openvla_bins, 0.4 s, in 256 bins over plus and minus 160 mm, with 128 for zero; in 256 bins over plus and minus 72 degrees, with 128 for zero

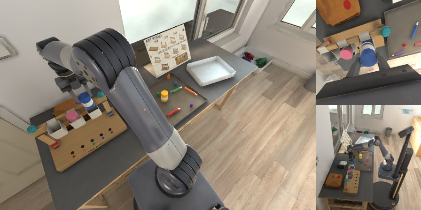R -343 -38 634, 9 68 73, 78 -50 37, 48. Base. Camera 784, 0 -60 -80

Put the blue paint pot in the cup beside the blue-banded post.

128 132 135 128 128 128 97 128 128 128
